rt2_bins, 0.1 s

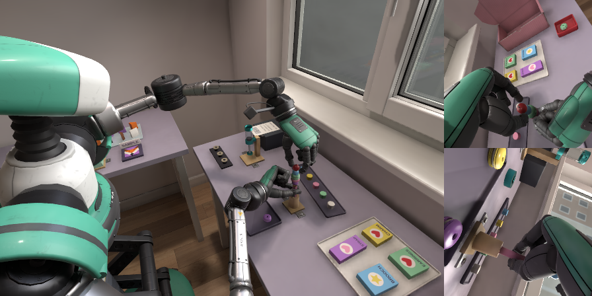R 623 -43 79, 89 -31 -34, 33 94 1, 0, tips 15 35 124, 17 52 126, 7 45 63, -10 43 56, -22 42 51. L 616 -47 171, 0 0 -100, -31 95 0, 10, tips 13 -30 125, 17 -65 126, 6 -44 79, -10 -40 70, -21 -39 63. Base. Camera 289 -452 603, 24 78 -57, 93 -36 -11

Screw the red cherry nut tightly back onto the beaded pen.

0 128 128 128 128 128 128 255 128 128 128 128 128 128 128 128 128 128 128 128 128 128 128 128 128 128 128 128 128 255 128 123 127 129 133 127 128 128 128 128 128 128 128 128 128 128 128 128
